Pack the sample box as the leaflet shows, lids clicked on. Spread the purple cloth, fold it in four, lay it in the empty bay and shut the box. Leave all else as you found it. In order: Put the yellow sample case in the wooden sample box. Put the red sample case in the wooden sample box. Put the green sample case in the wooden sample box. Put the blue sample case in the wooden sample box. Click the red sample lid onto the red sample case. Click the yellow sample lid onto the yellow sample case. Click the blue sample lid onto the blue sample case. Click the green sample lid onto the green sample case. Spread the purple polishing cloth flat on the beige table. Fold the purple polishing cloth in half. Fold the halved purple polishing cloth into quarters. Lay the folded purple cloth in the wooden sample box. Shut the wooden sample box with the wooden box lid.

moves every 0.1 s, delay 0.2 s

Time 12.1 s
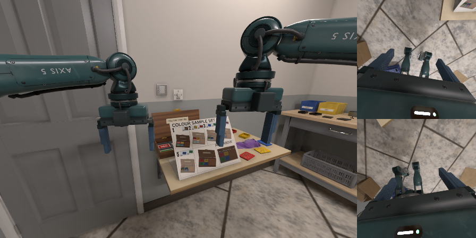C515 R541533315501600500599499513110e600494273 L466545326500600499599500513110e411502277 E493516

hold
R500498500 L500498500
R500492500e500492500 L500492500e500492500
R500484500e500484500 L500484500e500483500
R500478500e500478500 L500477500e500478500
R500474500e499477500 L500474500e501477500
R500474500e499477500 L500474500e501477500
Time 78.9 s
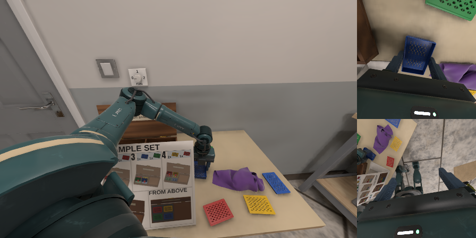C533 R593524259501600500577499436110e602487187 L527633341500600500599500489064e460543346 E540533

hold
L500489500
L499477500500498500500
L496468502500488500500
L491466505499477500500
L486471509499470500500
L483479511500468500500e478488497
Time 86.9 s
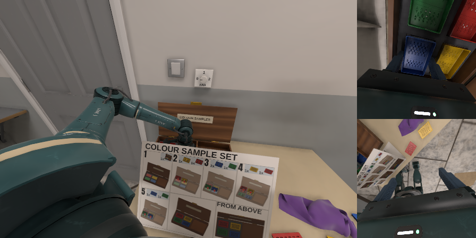C533 R593525259501600500577499436110e602487187 L507631349499600500516500599071e441542343 E540533

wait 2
L500490500500500499507
L500480500
L501474500
L500473500
L500472499
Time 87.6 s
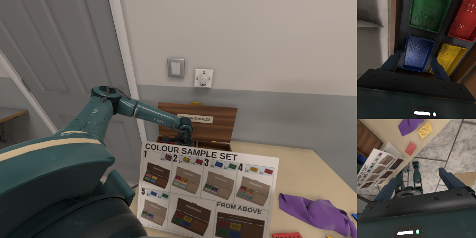C533 R593525259501600500577499436110e602487187 L507625349500600501516500599078e438540343 E540533

L501469499
L506456495
L510441492499499500500e501478498
L512434489e504474498
L512433488e507474498
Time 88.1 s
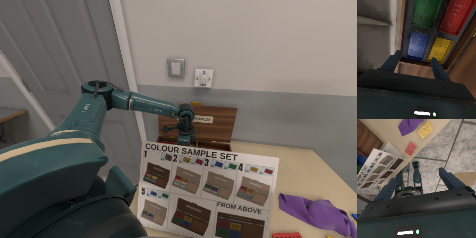C533 R593525259501600500577499436110e602487187 L509605347500600500516500599078e436533341 E540533

L512433489500499500500
L513434488
L518439483500499501500
L526447477500498501500
L537466467500497500500e540472497
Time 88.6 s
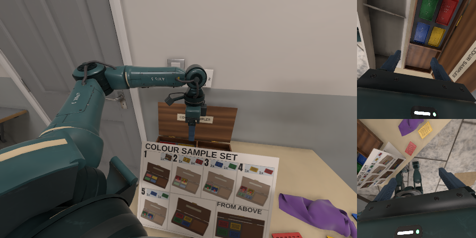C533 R593525259501600500577499436110e602487187 L516570341501600500515500599078e442519340 E540533

L547486458500497500500e549475496
L551498454499497500500e556481494
L552501454499496500500e558485491
L552501454500496500500e559487486
L553500454500496499500e559489481
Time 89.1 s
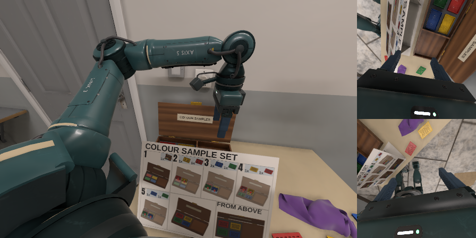C533 R593525259501600500577499436110e602487187 L538558321499600500509500600078e468507337 E540533

L552501454500497499500e558492476
L552501454499497499500e557495471
L552502454499496499500
L551505455500496499500
L544522462500497499500
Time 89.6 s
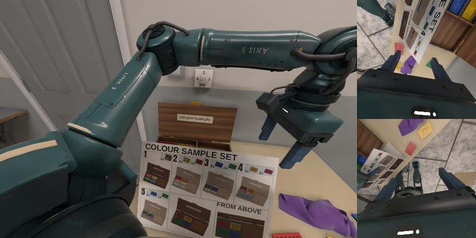C533 R593525259501600500577499436110e602487187 L566558297499600500502500600078e499504323 E540533

L532533474500498499500
L516524489
hold
hold
hold
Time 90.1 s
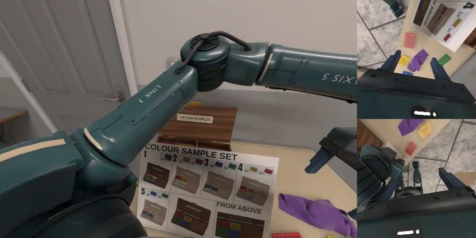C533 R593525259501600500577499436110e602487187 L582567282500600500498500600078e514509314 E540533

hold
hold
hold
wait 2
R509503489500503500500
R519506477500506500500e514519480
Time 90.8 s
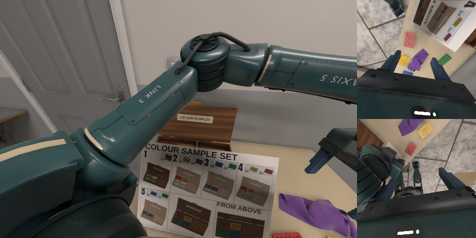C533 R593525259501600500577499436110e602487187 L582567282500600500498500600078e514509314 E540533

R529508466500508500500
R535510461500510500500 L501503499
R536510458500511500500 L502515498
R536510457500511500500e512537467 L505530496
R537510457500511500500e509537470 L508546493500499500500
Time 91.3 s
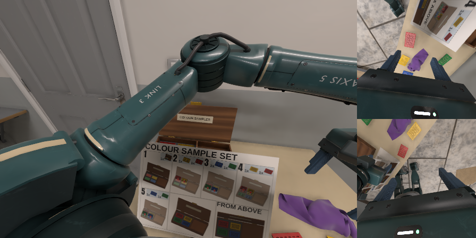C533 R608529242501600500566500425110e609500171 L582570282500600500498500600078e514510314 E540533

R537511458499511500500e501528471 L510556491
R531509464499510500500e494516474 L509560491
R523506473499508500500e492507480 L509559491500499500500
R513503485e495503489 L510559491
Re498500496 L510558491
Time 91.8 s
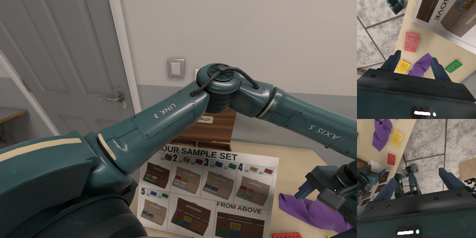C533 R625534222500600500551500414110e610513157 L587598278500600500497500600078e522524311 E540533

L509550493
L507538494
R500500500 L504521497
L501508499500499500500
L500502500
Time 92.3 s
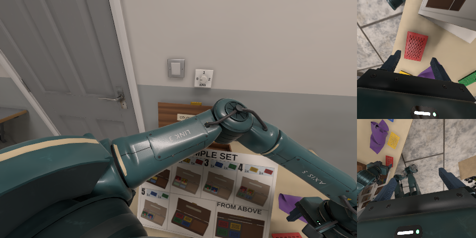C533 R626534221500600500550500414110e609513156 L591621274500600500497500600078e528538306 E540533

hold
hold
L500500500
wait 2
L499512499
Re500500500 L499524498e500521500
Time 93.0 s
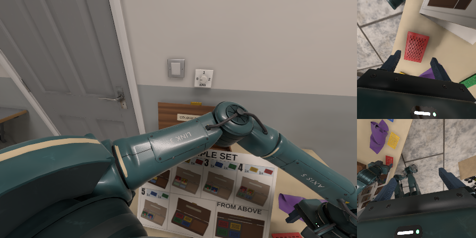C533 R626534221500600500550500414110e609513156 L591622274500600500496500600078e529539305 E540533

L499527497e500526499
L500522499e501518497
L500518499e499513498
L500514500e499512499
L500507500
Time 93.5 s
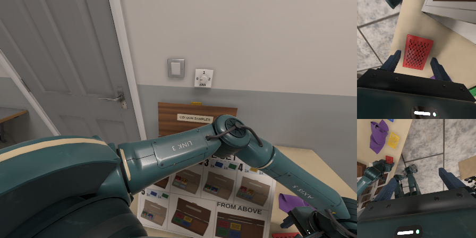C533 R626534221500600500550500414110e609513156 L590633273500600500496500600078e529548304 E540533

hold
L500500500
hold
L500500500500500500478
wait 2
L500500500
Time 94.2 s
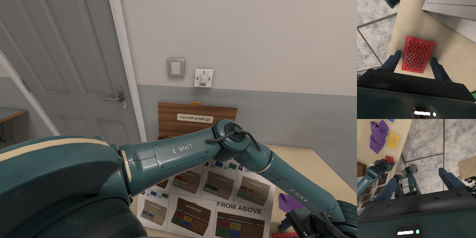C533 R626534221500600500550500414110e609513156 L590635273500600500496500600073e529550304 E540533

hold
hold
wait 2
L500489500
L500476500
L498462501
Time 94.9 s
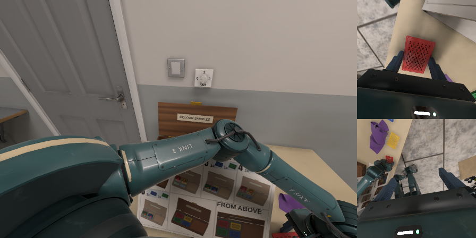C533 R626534221500600500550500414110e609513156 L590634273500600500496500600064e529549304 E540533

L495453500
L490443500500501500500
L486437500
L484435501
L484435501499501501500
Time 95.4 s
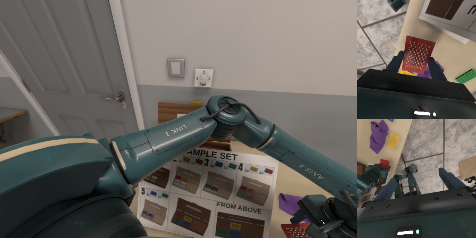C533 R626534221500600500550500414110e609513156 L587607273501600500497500600064e524532311 E540533

L484435500
L484435500
L483435501500501501500
L480438505
L470453516500502501500
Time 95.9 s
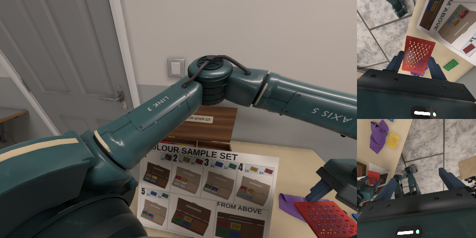C533 R626534221500600500550500414110e609513156 L578572274500600500498500600064e515513315 E540533

L459470529500502500500
L452486539500502500500
L450495544500502501500
L449500545500503501500e443504532
L449501544500503501500
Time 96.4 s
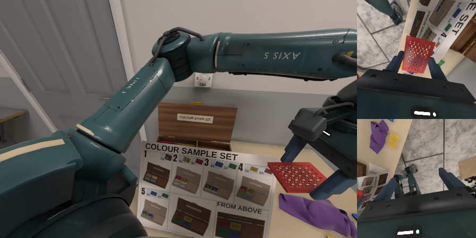C533 R626534221500600500550500414110e609513156 L557557289501600500502500600064e493507329 E540533

L448501544500503501500
L448502545
L449502545500502501500
L449502545500503501500e438517506
L448501545500503501500e439518500
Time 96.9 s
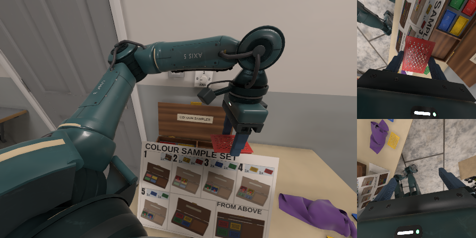C533 R626534221500600500550500414110e609513156 L530557313501600500506500600064e461514341 E540533

L448501545500503501500e442520496
L449502545500503501500e446521492
L449502545
L449506545500502501500
L452513544500502500500
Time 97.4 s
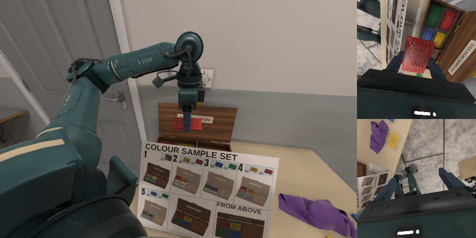C533 R626534221500600500550500414110e609513156 L503558336500600500511500599064e431525338 E540533

L463530539501502500500
L474548533501502501500
L483559528
L486562526
L487563524
